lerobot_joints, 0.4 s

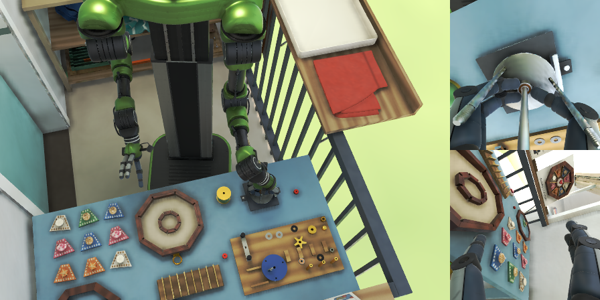R joints -10 -45 138 7 -49 12, 391 -169 153, 99 7 -15, 16 -26 95, 126, tips 0 -75 146, 12 74 147, -12 74 147. L joints 9 -11 118 -38 -92 -114, 387 335 27, -1 0 -100, 16 99 0, 13, tips 0 17 130, 12 -15 130, -12 -12 131. Torso joints 683. Base. Camera 1023 140 1674, -45 2 -89, -1 100 3
{"right_j1.pos": -10.3, "right_j2.pos": -45.3, "right_j3.pos": 137.6, "right_j4.pos": 7.3, "right_j5.pos": -49.3, "right_j6.pos": 11.9, "right_grip.pos": 100, "right_thumb_x.pos": 0.0, "right_thumb_y.pos": -74.9, "right_thumb_z.pos": 145.6, "right_index_x.pos": 11.5, "right_index_y.pos": 73.7, "right_index_z.pos": 146.7, "right_middle_x.pos": -11.5, "right_middle_y.pos": 73.7, "right_middle_z.pos": 146.7, "left_j1.pos": 8.6, "left_j2.pos": -11.5, "left_j3.pos": 117.6, "left_j4.pos": -37.7, "left_j5.pos": -91.9, "left_j6.pos": -114.1, "left_grip.pos": 10, "left_thumb_x.pos": 0.0, "left_thumb_y.pos": 16.6, "left_thumb_z.pos": 129.6, "left_index_x.pos": 11.5, "left_index_y.pos": -15.3, "left_index_z.pos": 130.2, "left_middle_x.pos": -11.5, "left_middle_y.pos": -11.9, "left_middle_z.pos": 130.8, "t1.pos": 683.1, "forward.pos": 0.0, "left.pos": 0.0, "turn_left.pos": 0.0}

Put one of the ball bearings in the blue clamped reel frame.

{"right_j1.pos": -10.3, "right_j2.pos": -45.3, "right_j3.pos": 137.7, "right_j4.pos": 7.3, "right_j5.pos": -49.3, "right_j6.pos": 11.9, "right_grip.pos": 100, "right_thumb_x.pos": 0.0, "right_thumb_y.pos": -74.8, "right_thumb_z.pos": 145.6, "right_index_x.pos": 11.5, "right_index_y.pos": 73.6, "right_index_z.pos": 146.8, "right_middle_x.pos": -11.5, "right_middle_y.pos": 73.6, "right_middle_z.pos": 146.8, "left_j1.pos": 8.7, "left_j2.pos": -11.5, "left_j3.pos": 117.5, "left_j4.pos": -37.7, "left_j5.pos": -91.8, "left_j6.pos": -114.1, "left_grip.pos": 14, "left_thumb_x.pos": 0.0, "left_thumb_y.pos": 19.6, "left_thumb_z.pos": 129.6, "left_index_x.pos": 11.5, "left_index_y.pos": -18.6, "left_index_z.pos": 130.6, "left_middle_x.pos": -11.5, "left_middle_y.pos": -14.9, "left_middle_z.pos": 130.9, "t1.pos": 683.1, "forward.pos": 0.1, "left.pos": -0.1, "turn_left.pos": 0.0}
